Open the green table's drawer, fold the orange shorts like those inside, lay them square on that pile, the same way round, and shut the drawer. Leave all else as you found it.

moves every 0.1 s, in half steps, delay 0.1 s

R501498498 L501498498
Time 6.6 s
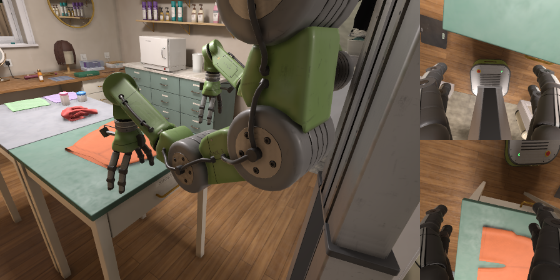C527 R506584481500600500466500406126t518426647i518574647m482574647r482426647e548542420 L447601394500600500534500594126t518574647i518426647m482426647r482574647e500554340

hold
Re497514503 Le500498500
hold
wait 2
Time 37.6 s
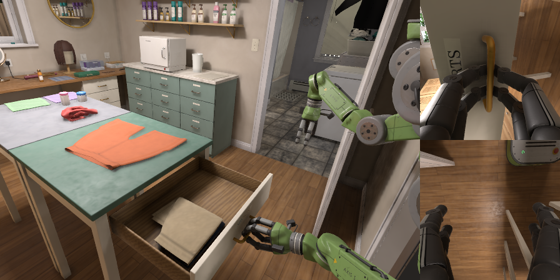C527 R618609491500600500443500418126t518426647i518574647m482574647r482426647e643569422 L540652389422531554526595483000t518505645i518496644m482498644r482502645e592589292

L504498499
hold
hold
hold
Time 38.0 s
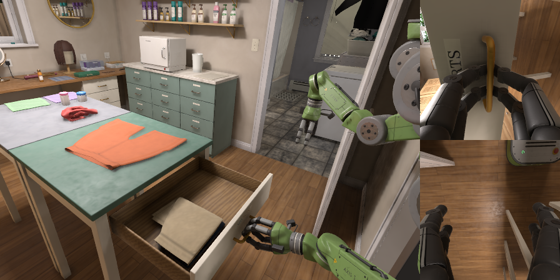C527 R619609491500600500443500418126t518426647i518574647m482574647r482426647e643569422 L540652389421531554526595483000t518505645i518496644m482497644r482502645e593589292

hold
L500500500
hold
hold
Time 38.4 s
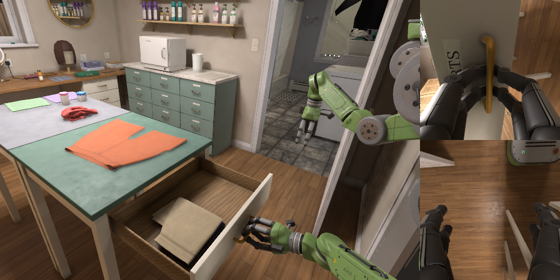C527 R618609491500600500443500418126t518426647i518574647m482574647r482426647e643569422 L540652389421531554526595483000t518505645i518496644m482497644r482503645e593589292

hold
hold
hold
hold
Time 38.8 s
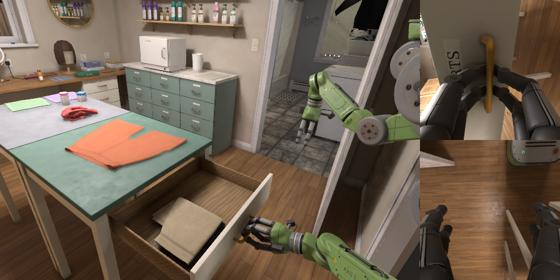C527 R618609491500600500443500418126t518426647i518574647m482574647r482426647e643569422 L540652389421531554526595483000t518505645i518496644m482497644r482504645e593589292

Lt500473481i500535472m500535472r500463471
Lm500534472r500464470
Lt500477483i500531476m500530476r500468474
Lt500492494i500511493m500512492r500487491
Lt500507501i500491503m500492502r500507502
Lt500513501i500485503m500486502r500513502
Lt500518501i500480503m500480502r500518502
Lt500518501i500480502m500480502r500520501
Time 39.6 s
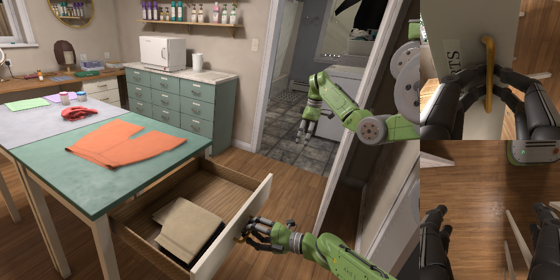C527 R618609491500600500443500418126t518426647i518574647m482574647r482426647e643569422 L540652389421531554526595483004t518512645i518491645m482491645r482510646e593589292

L500500500i500486500r500513500
Lt500505500i500493500r500507500
Lt500501500i500495500m500497500r500502500
Lt500499500r500499500
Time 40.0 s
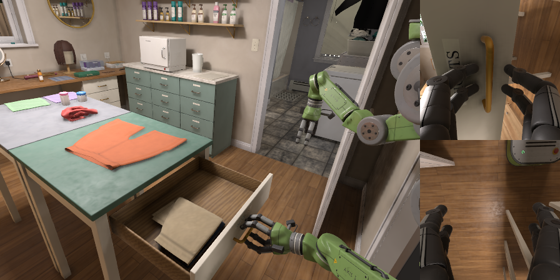C527 R619609491500600500443500418126t518426647i518574647m482574647r482426647e643569422 L540652389421531554526595483038t518529646i518474646m482474646r482528646e593589292

Lm500499500r500499500
Lt500498500i500498501m500499501
Lr500499500
Rt500501500i500499500m500499500r500501500 Lm500500501
R498500500500498500500t500507500i500494500m500494500r500506500 L509496494
R496500499500496500500t500512500i500488500m500488500r500512500 L525490483t500499500i500498501m500500501r500499500
R493500498500496500500t500511500i500489500m500489500r500511500 L532488478i500501500
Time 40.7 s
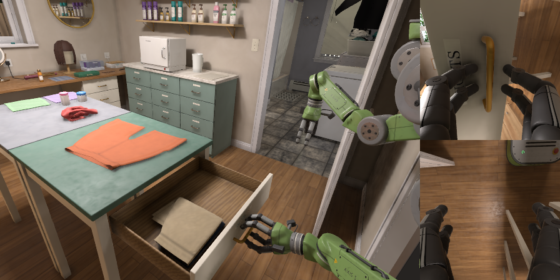C527 R618609491500600500444500417126t518428647i518572647m482572647r482428647e643569422 L541652389421531554525595483038t518527646i518473647m482474647r482527646e592589292

R493498498500496500500t500509499i500489499m500489499r500511499 L527488477m500500499
R493498498500494500500t500506500i500489500m500489500r500511500 L520486483m500500499
R493498496500494500500t500505500i500489500m500489500r500511500 L516484488
R493500496500494500500t500505500i500488500m500488500r500512500 L509480494
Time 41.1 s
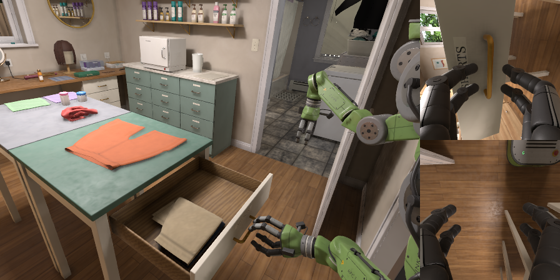C527 R617609491500600500446500416099t518442647i518557647m482557647r482443647e643568422 L546649384422531554526595483036t518526646i518474647m482474646r482526646e580586289

R493500496t500507500i500489500m500489500r500511500 L501476496500496498500
R492500494500496500500t500508500i500489500m500489500r500511500 L497472497497492497500
R492500494500494502500t500509500i500488500m500488500r500512500 L497466495497488495500
R490500494500492502500t500509500i500488500m500488500r500512500 L494460491496484493500
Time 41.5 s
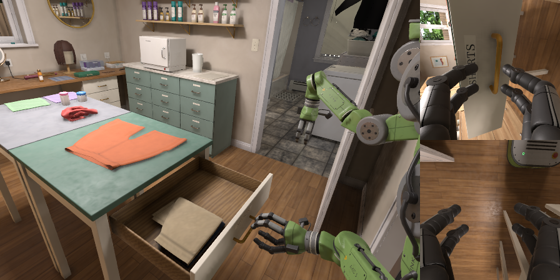C527 R615609490500600500449500414078t518449647i518543647m482543647r482457647e643568422 L547644383421533551528594482036t518526646i518474647m482474646r482526646e577585287

R490500492500494500500t500509500i500488500m500488500r500512500 L491456490496480491500
R490498492500494500500t500508500i500490500m500490500r500510500 L489452490495476489500
R490498492500494500500t500511500i500495500m500495500r500505500 L489452490495474489500
R490500492500492500500t500512500i500496500m500496500r500504500 L489452488495472487500
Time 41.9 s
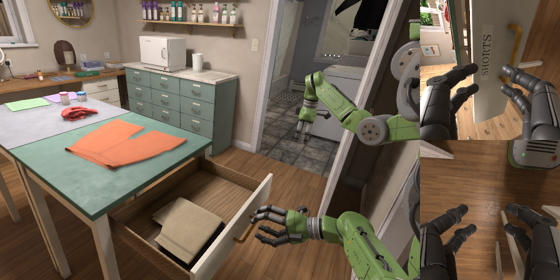C527 R612609488500600500454500411051t518462647i518529647m482529647r482471647e643569421 L545634381417541536538591484036t518526646i518474647m482474646r482526646e580584287

R490500492500492500500t500505500 L488452486495472487500
R488498493500494500500t500509498i500483496m500483496r500517496 L488456486494470485500
R488498493500494500500t500503500i500499500m500499500r500501500 L486460487496470484500
R487500491500492500500t500503500i500503500m500503500r500497500 L486464487499472486500
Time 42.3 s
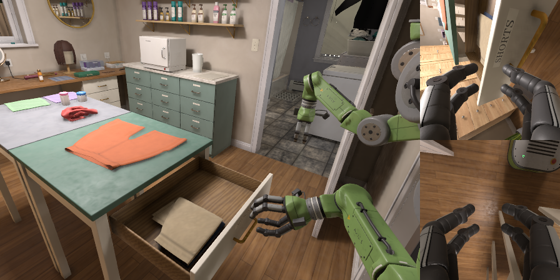C527 R610609487500600500459500409037t518471646i518524646m482524646r482476646e643568421 L543626378416550520549586489036t518526646i518474647m482474646r482526646e585585290

R487500489500492500500i500507501m500507501r500493501 L486468487499472486500
R487500489500492500500 L484472487499472486500
R487498489500492502500 L483476488499472486500
R486498487500492502500 L479478489500472485500
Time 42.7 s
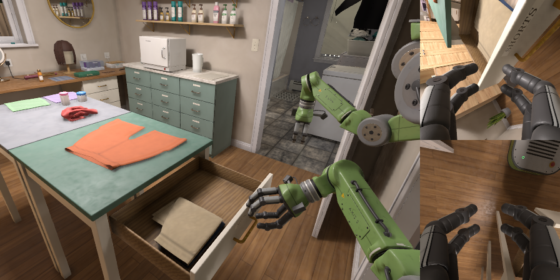C527 R607609485501600500464500407036t518474646i518525646m482525646r482475646e642568420 L540619374420560502560580499036t518526646i518474647m482474646r482526646e591588297

R484500485500492500500 L475480490502472485500
R484500485500492500500 L470480489502472485500
R484498485498492500500 L468480489502470483500
R482498484498492500500 L467482490504470483500
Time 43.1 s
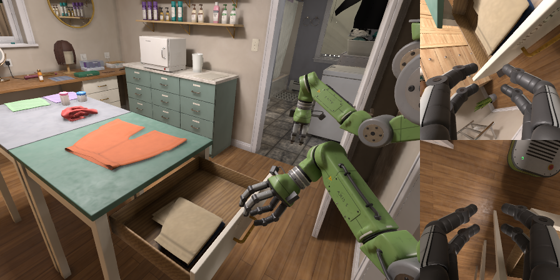C527 R604609482500600501470501405036t518474646i518525646m482525646r482475646e642569419 L534615372429569487567573513036t518526646i518474647m482474646r482526646e596590307

R481500482500492500500 L463482491506470482500
R483500482500490500500 L461482491506470484500
R483498482500490500500 L461484491506468484500
R481498480500492500500 L459486492506468484500
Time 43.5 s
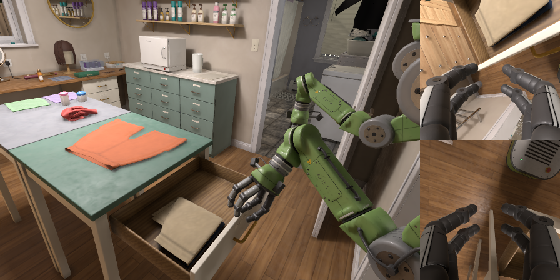C527 R600609479500600500476500403036t518474646i518525646m482525646r482475646e642568418 L527611370443578475571562532036t518526646i518474647m482474646r482526646e596590321

R479498481500492500500e498510499 L457484492509470485500
R478498479500490502500e496514499 L457486492511470487500
R478500479500490502500 L459488494511470487500
R480500476500490500500 L462490495512470489500
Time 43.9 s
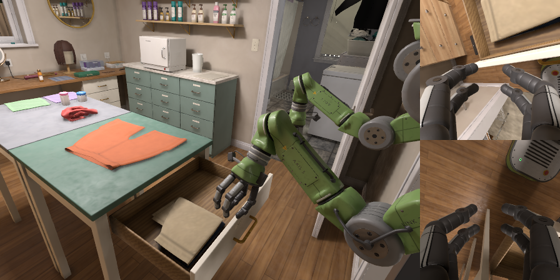C527 R595609475500600500483500402036t518474646i518525646m482525646r482475646e642570418 L518609368459586469568551552036t518526646i518474647m482474646r482526646e589586333

R480500476498490500500 L462490495510470489500
R477498475498490500500e494508501 L462490495510470491500
R477498475500490500500e494510501 L464492497511472493500
R477498475500490500500 L467494498511474493500
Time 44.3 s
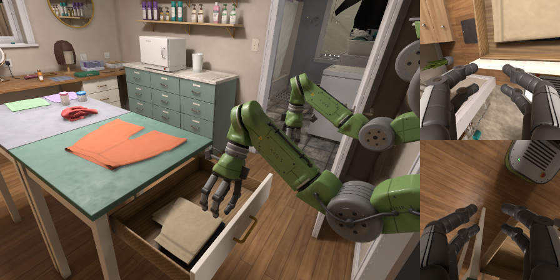C527 R590609470500600500490500400036t518474646i518525646m482525646r482475646e641571418 L510607367474591468558541570036t518526646i518474647m482474646r482526646e580580340

R477498475500490500500 L469494500511474493500
R477498473500488500500 L469496500511472495500
R474498471500488502500 L469496500511472495500
R474498471500490502500 L469496500512474497500
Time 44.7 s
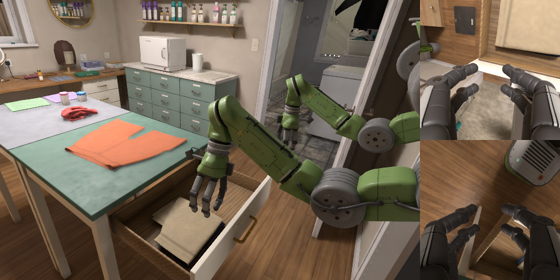C527 R585609465501600500498500400036t518474646i518525646m482525646r482475646e640571417 L502607367485595471544532584036t518526646i518474647m482474646r482526646e571574344

R474498471498490500500 L469496501512474497500
R474500471498488500500 L469496501510474498500
R472498472500488500500 L469496501510474498500
R472498470500488500500 L469498501512476499500
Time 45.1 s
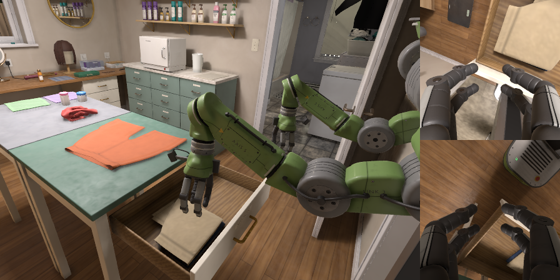C527 R579609459500600500506500400036t518474646i518525646m482525646r482475646e639572417 L496606368494597476527524593036t518526646i518474647m482474646r482526646e563570346

R473498468500488500500 L469498501512476499500
R473500468500488502500 L469496501510474500500
R471498468499488502500 L470496503508474500500
R471498468498488500500 L470496505508476500500
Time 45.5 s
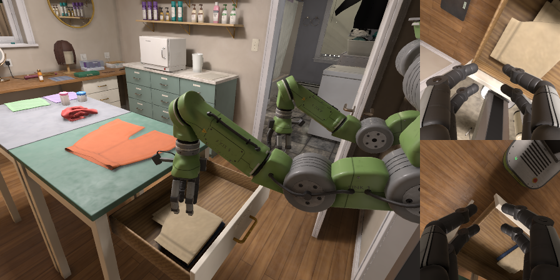C527 R573609452500600501515501401036t518474646i518525646m482525646r482475646e637572417 L489606369499599483509517598036t518526646i518474647m482474646r482526646e556568347

R471498468500488500500 L470498505511476501500
R469498467500488500500 L470498505511474501500
R470498464500488500500 L470496505509476502500
R470498464499486502500 L471496507509476502500
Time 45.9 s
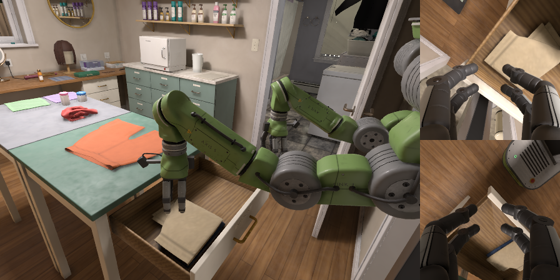C527 R566609445501600500524500403036t518474646i518525646m482525646r482475646e633571417 L482606370502600490491510599036t518526646i518474647m482474646r482526646e549568348

R468498465499486502500 L471496507507476502500
R468498465500486500500 L471498509507476502500
R468498465500488500500 L471498509507476504500
R468498463498488500500 L474498511507476504500
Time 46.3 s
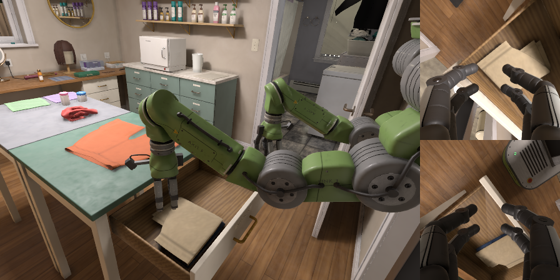C527 R559609437500600500534500406036t518474646i518525646m482525646r482475646e629571417 L475606372502600496473505596036t518526646i518474647m482474646r482526646e542568349

R468498463499486502500 L474496511507478502500
R477498473500490502500 L482496509504484501500
hold
hold
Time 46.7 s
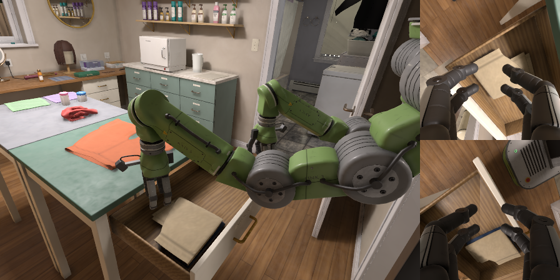C527 R552609430500600500542500409036t518474646i518525646m482525646r482475646e624571416 L469606374501600500458500591036t518526646i518474647m482474646r482526646e537569350

hold
hold
hold
R504498501 L504498501
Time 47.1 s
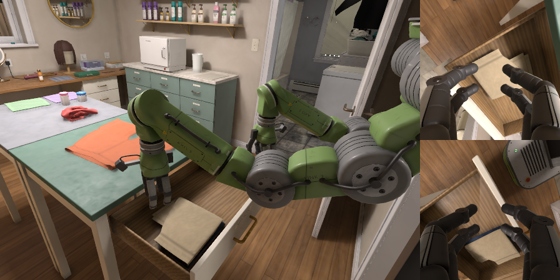C527 R552609430500600500542500409036t518474646i518525646m482525646r482475646e624571416 L469605374501600500458500591036t518526646i518474647m482474646r482526646e537569350

hold
hold
hold
R502492500e498492500 L504492499e500494500
R502478500e498478500 L504478499e500480500
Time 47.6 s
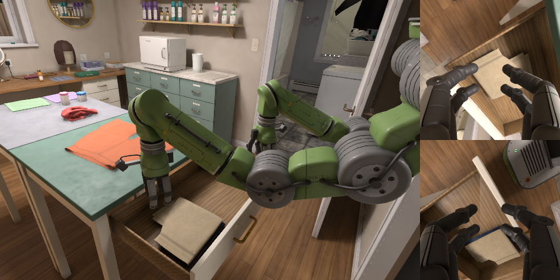C527 R552608430500600500542500409036t518474646i518525646m482525646r482475646e624571416 L469605374501600500458500591036t518526646i518474647m482474646r482526646e537569350

R504462499e498464500 L504460499e500464502
R504450501e498454500 L504448499e499454502
R504448501e496450501 L504446499e499450502
R502452500e496454501 L502450501e499452502
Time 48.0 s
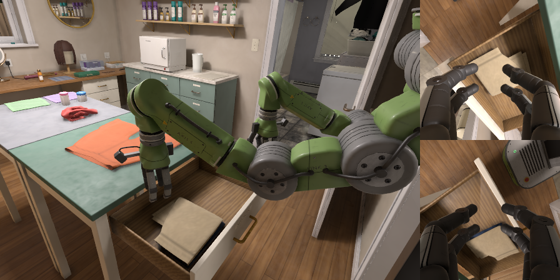C527 R552601430500600500542500409036t518474646i518525646m482525646r482475646e624564416 L469598374500600500458500591036t518526646i518474647m482474646r482526646e538562350

R502464500e498462500 L502462501e500460502
R502480500e498478500 L502478500e500478500
hold
hold
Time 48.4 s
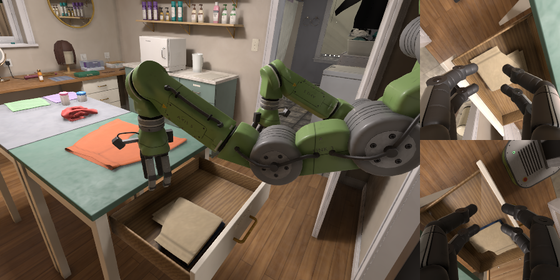C527 R552593430500600500542500409036t518474646i518525646m482525646r482475646e624556416 L469590374500600500458500591036t518526646i518474647m482474646r482526646e538554350

hold
hold
hold
B501498501
B505494504
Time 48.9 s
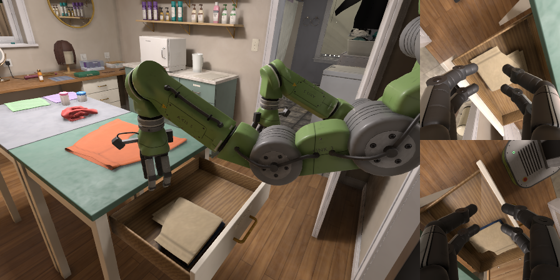C527 R552593430500600500542500409036t518474646i518525646m482525646r482475646e624556416 L469591374501600501458500591036t518526646i518474647m482474646r482526646e538554350

B511489508
B517483512
B522478515
B527473519
